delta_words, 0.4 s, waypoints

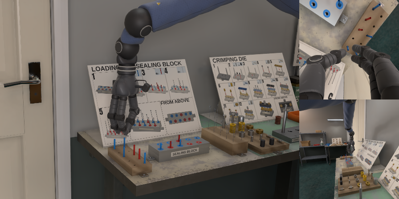R -66 462 1339, -1 100 -8, -51 -7 -86, 13, tips 0 -19 176, 15 17 178, -15 16 178. Base. Camera 559, 1 26 96, 100 -3 0

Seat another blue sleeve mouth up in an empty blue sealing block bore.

R left 40 down 27 near 10 tipleft 1 open 1t500499500i500501500m500500500 B500500500
